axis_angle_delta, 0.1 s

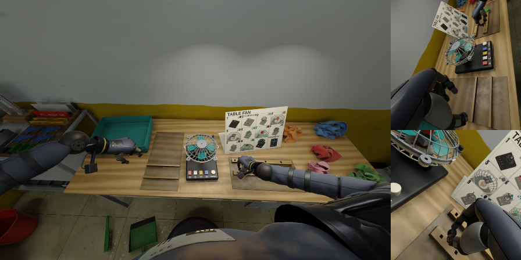R 377 -340 83, 0 0 -100, 100 1 0, 3, tips 15 34 125, 16 60 126, 7 45 63, -10 42 57, -22 41 51. L 450 200 290, 0 0 -100, -36 93 0, 26, tips 15 -19 125, 15 -75 125, 6 -43 74, -10 -40 66, -22 -39 59. Camera 125 -16 822, 62 -13 -77, -21 -98 0

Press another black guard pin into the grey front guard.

right position: 0.0 0.0 0.0; rotation: 0.80 0.35 0.48 0.1; gripper: 0.0; thumb: 0.1 0.4 -0.1; index: 0.1 -0.5 -0.1; middle: -0.1 0.0 0.2; ring: 0.0 0.0 0.2; little: 0.1 0.0 0.2
left position: 0.0 0.0 0.0; gripper: 2.6; thumb: 0.0 0.0 0.0; index: 0.1 0.0 -0.1; middle: 0.0 0.0 -0.1; ring: 0.0 0.0 0.0; little: 0.0 0.0 0.0
